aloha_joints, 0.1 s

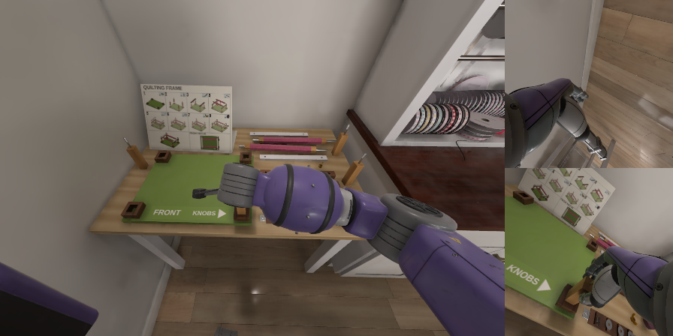R joints 84 8 -84 107 24 -94 80, 431 118 889, 0 1 -100, 98 19 0, 27, tips 15 22 125, 24 64 126, 6 65 125, -10 42 56. L joints 15 27 -95 33 96 -33 76, -196 246 483, -65 -65 -40, 31 -70 64, 96, tips 15 12 123, 21 -106 124, 4 -106 125, -13 -107 122. Torso joints 444. Base. Head 13 47. Camera 159 18 1327, 66 15 -73, 22 -97 0
[0.266, 0.468, -1.661, 0.579, 1.669, -0.571, 1.319, 1.00, 0.015, 0.012, 0.123, 0.021, -0.106, 0.124, 0.004, -0.106, 0.125, -0.013, -0.107, 0.122, 1.458, 0.132, -1.464, 1.863, 0.418, -1.641, 1.393, 0.28, 0.015, 0.022, 0.125, 0.024, 0.064, 0.126, 0.006, 0.065, 0.125, -0.010, 0.042, 0.056, 0.444, 0.000, 0.000, 0.000, 0.227, 0.825]

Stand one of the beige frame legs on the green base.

[0.266, 0.468, -1.661, 0.579, 1.669, -0.571, 1.319, 1.00, 0.015, 0.012, 0.123, 0.021, -0.106, 0.124, 0.004, -0.106, 0.125, -0.013, -0.107, 0.122, 1.500, 0.124, -1.417, 1.899, 0.470, -1.700, 1.380, 0.36, 0.015, 0.018, 0.125, 0.024, 0.071, 0.126, 0.006, 0.071, 0.125, -0.010, 0.041, 0.057, 0.444, 0.000, 0.000, 0.000, 0.227, 0.825]
